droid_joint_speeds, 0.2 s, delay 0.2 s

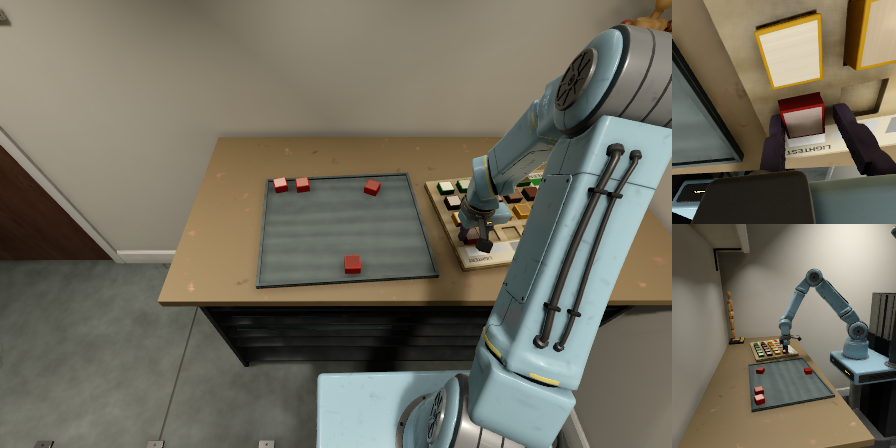R joints 24 35 8 118 -20 31 -22, 483 -138 38, 0 -1 -100, 12 -99 1, 46. Torso joints 481. Base. Camera 17 183 663, 63 -1 -78, -2 -100 0

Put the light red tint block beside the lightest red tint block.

[-0.18, -0.18, 0.04, -0.08, 0.00, 0.30, 0.05, 0.36, 0.000, 0.000, 0.000, 0.00]
